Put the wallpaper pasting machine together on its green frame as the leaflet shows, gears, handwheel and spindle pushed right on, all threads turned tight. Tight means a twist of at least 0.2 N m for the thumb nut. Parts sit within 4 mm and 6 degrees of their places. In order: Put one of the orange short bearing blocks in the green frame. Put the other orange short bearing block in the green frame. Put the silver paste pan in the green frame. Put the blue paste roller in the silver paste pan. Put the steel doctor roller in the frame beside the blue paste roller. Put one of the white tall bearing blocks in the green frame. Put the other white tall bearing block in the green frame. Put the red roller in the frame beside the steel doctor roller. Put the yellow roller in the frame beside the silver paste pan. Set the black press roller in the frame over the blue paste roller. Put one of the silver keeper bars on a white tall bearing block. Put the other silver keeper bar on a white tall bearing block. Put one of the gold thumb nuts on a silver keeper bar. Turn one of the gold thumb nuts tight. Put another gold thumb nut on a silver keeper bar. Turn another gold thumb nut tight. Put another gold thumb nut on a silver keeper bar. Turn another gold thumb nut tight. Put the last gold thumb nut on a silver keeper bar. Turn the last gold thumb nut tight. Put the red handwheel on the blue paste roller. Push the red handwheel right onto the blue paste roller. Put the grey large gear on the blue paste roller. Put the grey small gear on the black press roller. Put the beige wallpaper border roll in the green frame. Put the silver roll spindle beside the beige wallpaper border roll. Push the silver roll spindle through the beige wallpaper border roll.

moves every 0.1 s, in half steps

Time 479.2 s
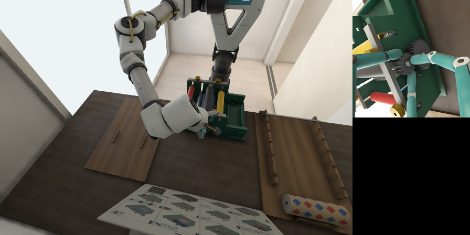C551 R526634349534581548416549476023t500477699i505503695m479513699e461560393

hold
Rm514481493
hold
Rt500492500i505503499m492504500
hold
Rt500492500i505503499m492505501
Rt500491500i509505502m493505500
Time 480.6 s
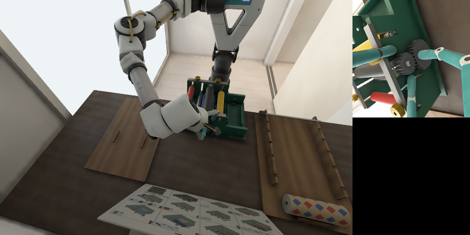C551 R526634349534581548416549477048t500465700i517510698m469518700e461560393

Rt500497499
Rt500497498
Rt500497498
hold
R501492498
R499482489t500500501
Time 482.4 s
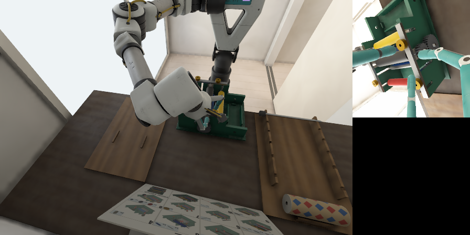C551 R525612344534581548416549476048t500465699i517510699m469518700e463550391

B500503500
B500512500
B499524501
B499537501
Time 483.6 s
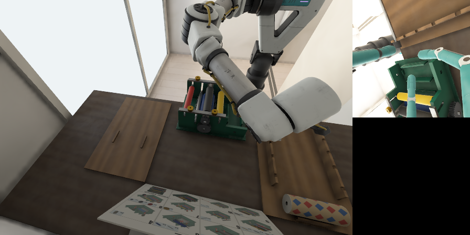C551 R583612332533581549416549475048t500465699i517510699m469518700e517550379

B499542502
B499530501
B499518500
hold
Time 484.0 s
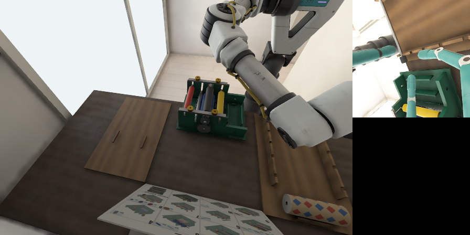C551 R595612330532581549416549475048t500465699i517510699m469518700e530550376

hold
hold
hold
hold
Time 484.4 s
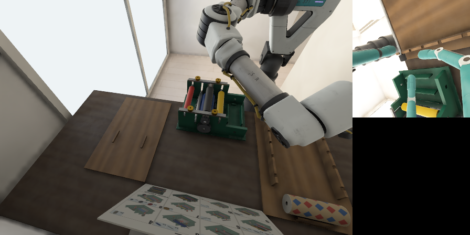C551 R592612331533581549417549475048t500465699i517510699m469518700e530550376

hold
R513502485493502505500t500499500i515508500m499500500 B500500500
R517506464485502508500t500493500i519511500m494503500
R523514436473504517500t500488500i521512500m490506500
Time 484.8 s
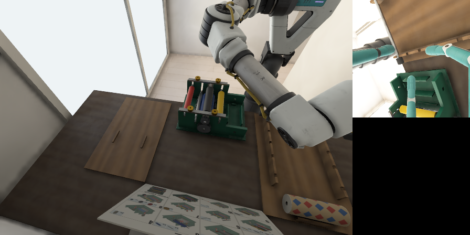C551 R594613327531584545415546474066t500460699i532519699m466520700e531549375

R529522412464506522500t500485500i517510500m486508500
R536528392454508527500t500484500i516509500m485508500
R539532379447508529500t500484500i515509500m485508500
R540534372445508532500t500483500i515508500m485508500
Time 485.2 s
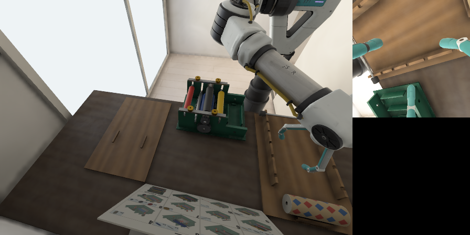C551 R599619308520595522409526469111t500438699i553531700m447531700e540546371

R544536370443510530500t500483500i515508500m485509500
R543536369443510530500t500483500i515508500m485509500
R543536371443508530500t500484500i514509500m486509500
R539538382447508529500t500485500i513508500m487508500
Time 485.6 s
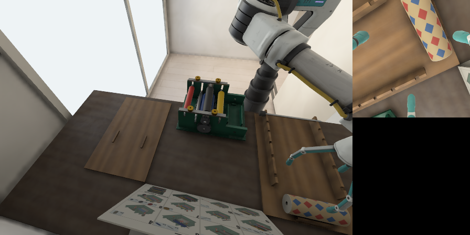C551 R604626285503600492405501469157t500415700i573542700m427543700e552543366

R535540399455506525500e576504478
R522542430467504517500e554514483
R512542461e536516488
R503532484e516516493
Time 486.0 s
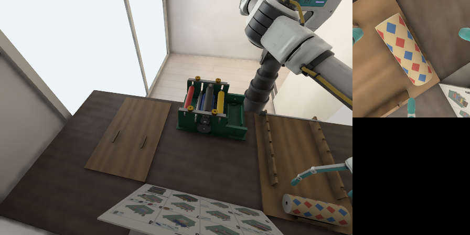C551 R607632272494597476405487472170t500408700i579546700m421546700e562544363

Re504512498
hold
hold
hold
hold
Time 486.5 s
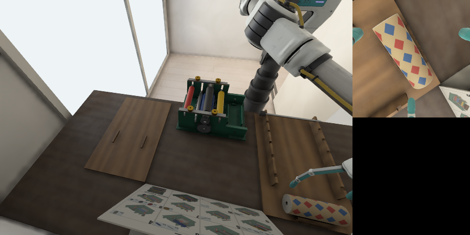C551 R607634272494597475405487472170t500408700i579546700m421546700e562545363

hold
hold
hold
R500498503
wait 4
R503514500
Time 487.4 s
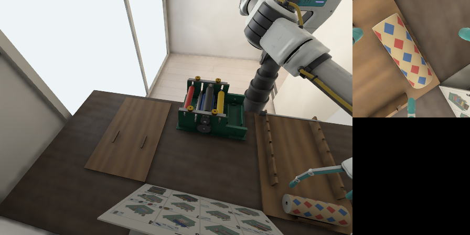C551 R607634272494597475405487473170t500408700i579546700m421546700e562545363

R501530498
R500544497
R500550497
R500550497
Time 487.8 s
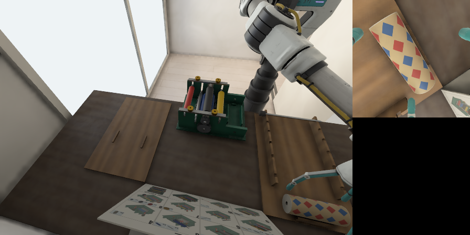C551 R606640271494597475405487473170t500408700i579546700m421546700e563549362

R501548496
R501544496
R503538497
R501524498
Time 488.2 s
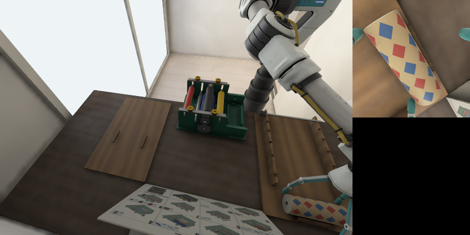C551 R606648270494597475405487472170t500408700i579546700m421546700e565554362

hold
R502502501
hold
hold
Rt500506500i492495501m503498499
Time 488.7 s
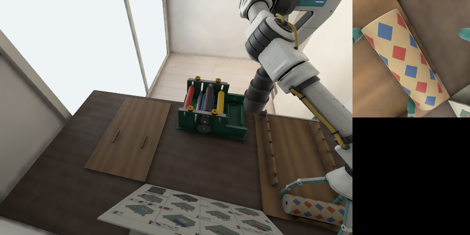C551 R606650270494597475405487472170t500408700i579546700m421546700e565555362

Ri481489505
Rt500506500i481489505m504497500
Rt500503500i481489503m504497500
Rt500502500i481489502
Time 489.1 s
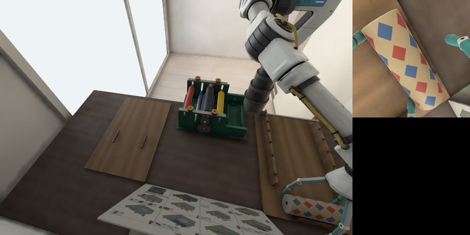C551 R606650270494597475405487472144t500416700i557533705m426543699e565555362

Ri481489501
Ri481489500
Ri481489499
Ri481489497
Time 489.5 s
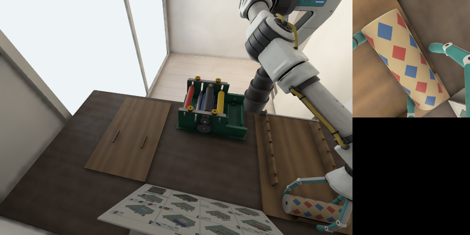C551 R606650270494597475405487473123t500417700i532519705m428541699e565555362

Ri482490496
Ri487492496
Ri485491495
Rt500501500i482490494
Rm502501501
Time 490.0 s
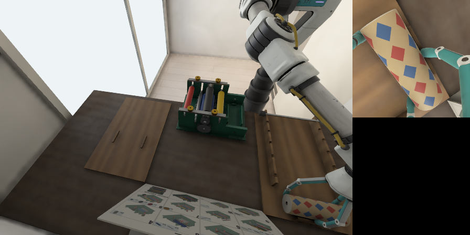C551 R606650269494597475405487472114t500416699i520511702m427541699e565555362

R503486505t500502500m503502501
R503466505t500503500m504503501
R502442507t500504501
R504420508m505504500
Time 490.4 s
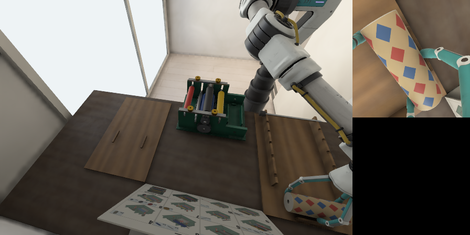C551 R606645270494597475405487472114t500417699i519512702m426541700e564553362

R494418529500510500500
R484430562499524502500
R469450602497542503500
R457468631499556504500
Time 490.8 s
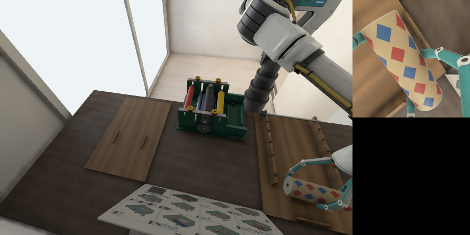C551 R603635277491596474403486483114t500417700i519512702m426541699e556542364

R455480647499562504500
R451486652499566504500
R451488655499568504500e447436539
R451486655499568504500e452442538
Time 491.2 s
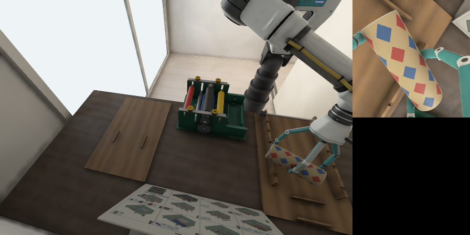C551 R594633304479595478404484523114t500417700i519512702m426541699e545531371

R451486655498568506500e455450538
R449488653498568506500e456462536
R448488652499570507500e456468536
R448488652500570506500e459472536
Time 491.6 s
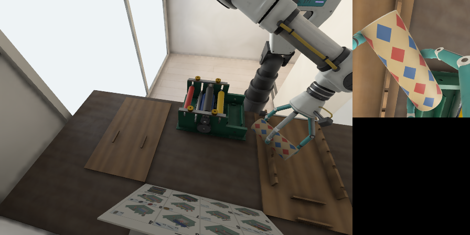C551 R584631329470594486419483557114t500417700i519512702m426541699e537523377

R451486652500570506500e457472539
R449486651499568504500e453476544
R449488651499568504500e449484546
R449488651498568506500e446486549
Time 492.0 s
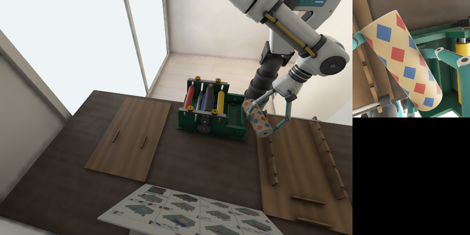C551 R575630354465594497447483583114t500417700i519512702m426541699e530518384

R452494638499562504500e447494547
R459502614499552504500e451508540
R467520582500538503500e451536527
R473540551e461556512
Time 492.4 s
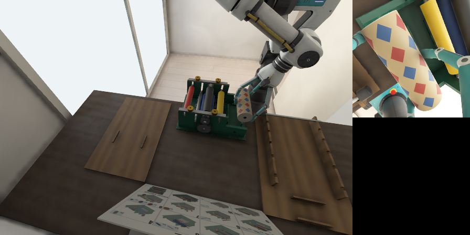C551 R568631372464593505472484595114t500417700i519512702m426542699e522519391

R480554527502512501500
R484556513
R491544508502502501500
hold
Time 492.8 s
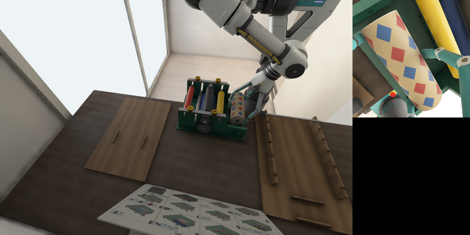C551 R565640375463593507475483595114t500417700i519512702m426541699e519527390

hold
R503500500
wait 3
R503496503
R502502501
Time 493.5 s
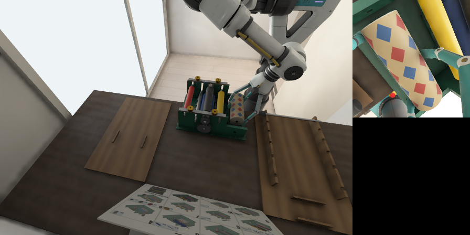C551 R565641375463593508475482595114t500417700i519512702m426541699e519528390

R500512500501498498500e493522502
R500522497e489534501
R500526497503498500500e488542498
R501526498e490538497
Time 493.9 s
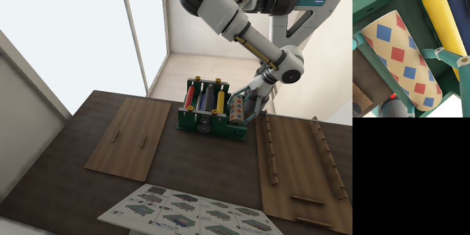C551 R565643375464593508474482595114t500417700i519512702m426541699e518532389

R502524501
R503518503
R503510503
hold
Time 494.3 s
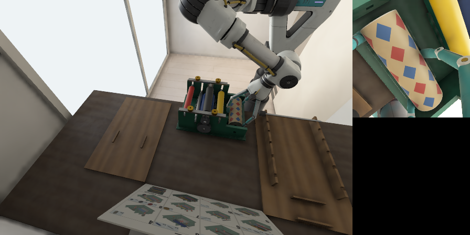C551 R565647374463593509474481595114t500417700i519512702m427542699e518536388

hold
hold
Rt500497501i508504500m497502501
Rt500501503i512507500m500500502
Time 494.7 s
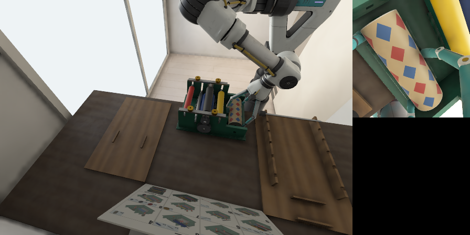C551 R565648374463593508474481595116t500416700i520512702m426542700e518536388

Rt500504504i512507500m501500503
Rt500501503i506504500m501501502
Rt500494500i498499500m498503501
Rt500484496i495497500m492506498
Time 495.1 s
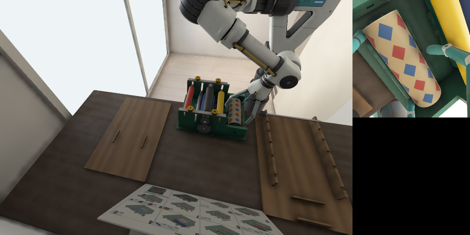C551 R565648374463593508474481595127t500415703i531518702m423543702e518536388

Rt500482493i495497500m488508495
R502500501t500494497m493505496
Rt500503500i499499499m500500499
Rt500506502i500500498m504497501
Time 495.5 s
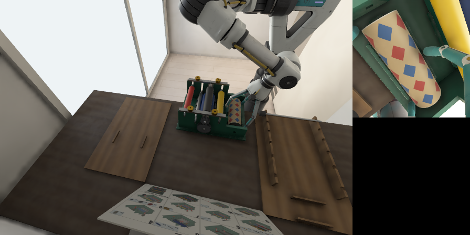C551 R565648374463593508474481595139t500402698i526515702m415550698e518536388

Ri501500498m504497502
hold
Rt500501500
hold
R504486501
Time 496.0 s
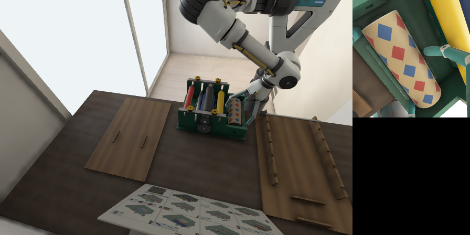C551 R565648374463593508474481595133t500406700i526515700m419547700e518536388

R508468499
R513440497
R518416497
R520410498
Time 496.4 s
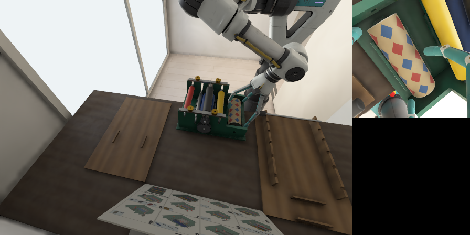C551 R566639374463593508474481595133t500406700i527515700m419547700e517532390

R517418499
R514442499
R508466499500500500500
hold
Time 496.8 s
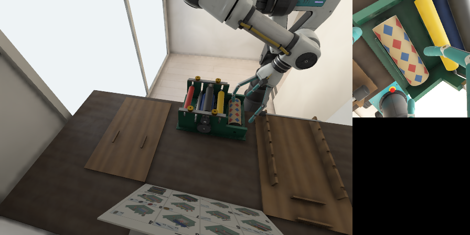C551 R568630374463593508474481595133t500406700i527515700m419547700e517527391

hold
hold
hold
R514498499498512499500t500506500i502501500m504498500
R529500496494526498500t500511500m509495500e509500489
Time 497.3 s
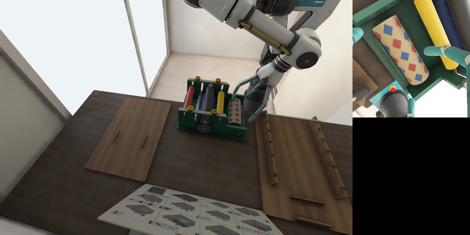C551 R568630374464593508475482595131t500408700i527516700m420546700e517526392

R550502493490546494500t500512500m509495500e518502481
R567504489484562491500t500511500m509495500
R581506487481576489500t500512500m509495500
R588508485479584488500t500511500m509495500
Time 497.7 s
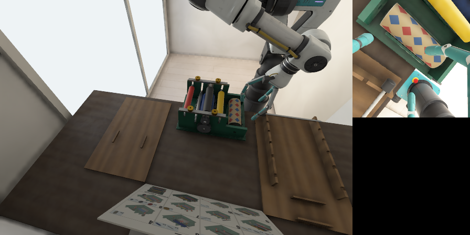C551 R580631372472595512510491599108t500427700i528516700m434538700e521527387

R595508486480590486500t500511500m509495500
R595508486479592485500t500511500m509495500
R597508487479592485500t500511500m509495500e522508480
R596508489478592486500t500512500m509494500e525502479
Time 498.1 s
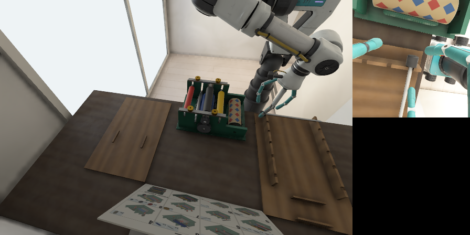C551 R594633370484598512552498586092t500440700i528516700m445532700e526529383

R597506490478592486500t500512500m509494500e532500477
R597508490478592486500t500512500m509494500e529498478
R590510492480584486500t500512500m510495500e535498477
R579512493483574489500t500512500m510494500
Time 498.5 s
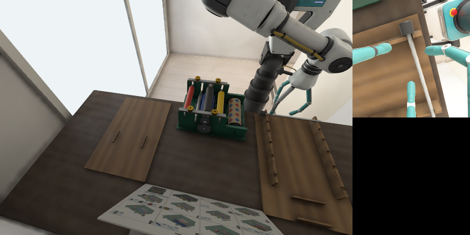C551 R611635367497600503589502545069t500458700i528516700m458524700e532528378

R555522499489552491500t500511500m510494500
R533530507t500505500m511494500
R513526506497512497500t500503499i496498499m504498499
Rt500513497i484491495m515492496
